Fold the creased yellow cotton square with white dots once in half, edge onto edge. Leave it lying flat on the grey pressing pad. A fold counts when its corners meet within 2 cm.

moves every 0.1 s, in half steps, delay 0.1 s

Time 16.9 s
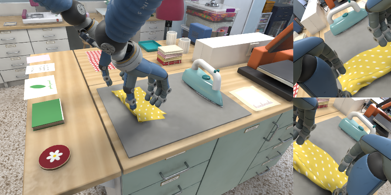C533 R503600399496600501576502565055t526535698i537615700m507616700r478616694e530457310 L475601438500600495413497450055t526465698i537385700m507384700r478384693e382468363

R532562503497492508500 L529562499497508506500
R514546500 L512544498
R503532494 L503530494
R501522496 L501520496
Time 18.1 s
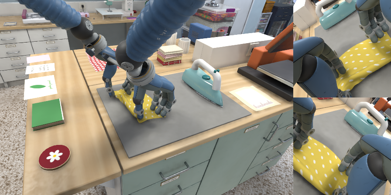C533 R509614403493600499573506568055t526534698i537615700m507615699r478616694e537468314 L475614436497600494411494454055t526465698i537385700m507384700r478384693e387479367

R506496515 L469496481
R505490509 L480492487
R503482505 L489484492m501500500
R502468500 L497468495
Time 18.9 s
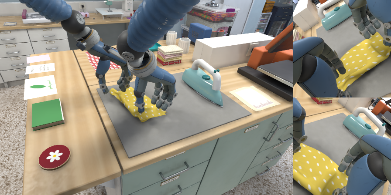C533 R509606405492600499573506568055t526534698i537615700m507616700r478616694e538465312 L470606434497600493411494454055t527466698i537385700m507385700r478384693e381472365

R491374456 L463372504
R493384458e515434460 L465384504
R494404465e512448465 L469402505
R498436475 L480436501
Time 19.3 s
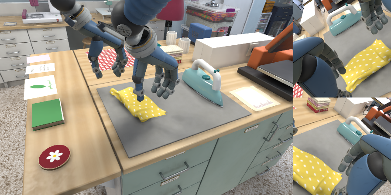C533 R508587399493600500573505568055t526534698i537615700m507616700r478616694e540451305 L464587435497600494411495454055t527466698i537385700m507385700r478384693e374460360

hold
R501488492
L500496498
hold
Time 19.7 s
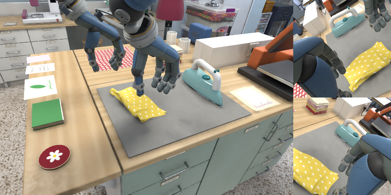C533 R508581397493600499573506568055t526534698i537615700m507616700r478616694e541445301 L462582435497600493411494454055t527466698i537385700m507385700r478384693e372456358

hold
hold
R501496496
L501496496
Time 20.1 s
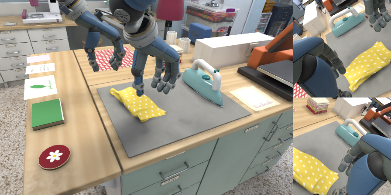C533 R508581397493600499573506568055t526534698i537615700m507616700r478616694e541445301 L462581435497600493411494454055t527466698i537385700m507385700r478384693e372456358

hold
R501498496
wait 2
R502512502 L502510488
R504532511 L505530481
R509568522 L507566469
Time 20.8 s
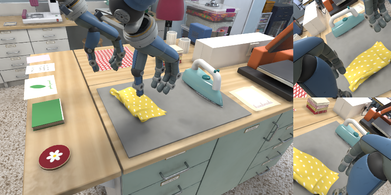C533 R508582397493600499573506568055t526534698i537615700m507616700r478616694e541446301 L462582435497600493411494454055t527466698i537385700m507385700r478384693e372456358

R513598531 L510596463
R513618531 L510618465
R510624524 L509624469
R506604513 L506604479
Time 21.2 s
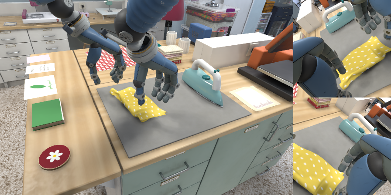C533 R509597402492600497573507568055t526534698i537615700m507616700r478616694e540456307 L463597430496600493411493454055t527466698i537385700m507385700r478384693e374461360

R503578505 L505574485
R502550500 L502548490
R503534496 L501530494
R501524496 L501522496
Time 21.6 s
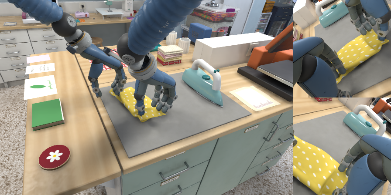C533 R510611403492600498573507568055t526534698i537615700m507616700r478616694e538466312 L463610428496600493411494454055t527466698i537385700m507385700r478384693e375470364

R502516498 L500516498
R502510500 L500510498
R504504501
R508500503 L501498496
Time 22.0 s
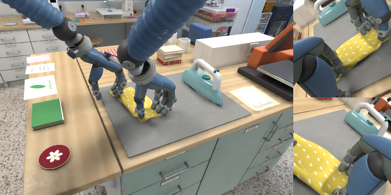C533 R510614404493600499573506568055t526534698i537615700m507616700r478616694e537468314 L463613428497600493411494454055t527466698i537385700m507385700r478384693e375472365

R509496508 L499496494
R512498512 L497496493
R512496514 L497496493
R511492510 L497490495
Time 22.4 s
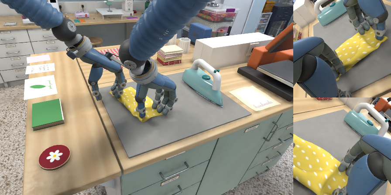C533 R511614405493600499573506568055t526534698i537615700m507615699r478616694e538469314 L463614428497600493411494454055t527466698i537385700m507385700r478384693e375473365

R507482505 L499482496
R502468498 L501466496
R501448494 L501448496
R497420483 L498422502
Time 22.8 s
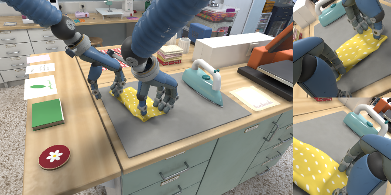C533 R512612407492600499573506568055t526534698i537615700m507616700r478616694e539469314 L463611428497600493411494454055t527466698i537385700m507385700r478384693e374471364

R495396471 L492396511
R490378460e512424461 L489378520
R489374454e513422458 L486372522
R489386456e513432460 L487382520
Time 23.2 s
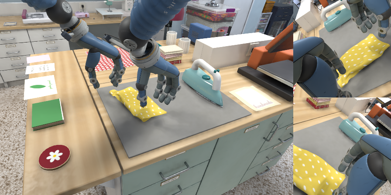C533 R511596403493600500573505568055t526534698i537615700m507616700r478616694e540458309 L461596430497600494411494454055t527466698i537385700m507385700r478384693e372462361

R492404462e514448466 L489402516
R496436473 L492434511
hold
hold
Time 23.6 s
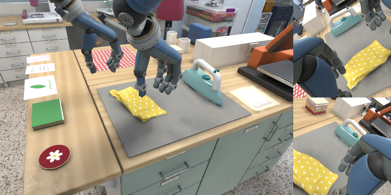C533 R509582397493600500573505568055t526534698i537615700m507616700r478616694e542446301 L459581433497600493411494454055t527466698i537385700m507385700r478384693e370455357

hold
hold
hold
hold
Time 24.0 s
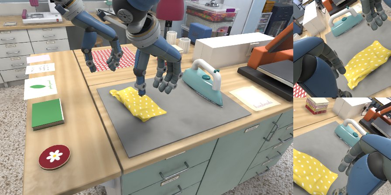C533 R509582397493600499573506568055t526534698i537615700m507616700r478616694e542445301 L459581433497600493411494454055t527466698i537385700m507385700r478384693e370454357

hold
hold
hold
hold
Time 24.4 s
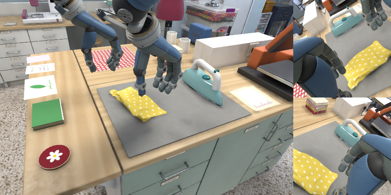C533 R509581397493600499573506568055t526534698i537615700m507616700r478616694e542445301 L459581433497600493411494454055t527466698i537385700m507385700r478384693e370454357

hold
hold
hold
hold
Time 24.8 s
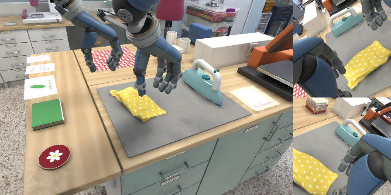C533 R509581397492600499573506568055t526534698i537615700m507616700r478616694e542445301 L459581433497600493411494454055t527466698i537385700m507385700r478384693e370454357

done
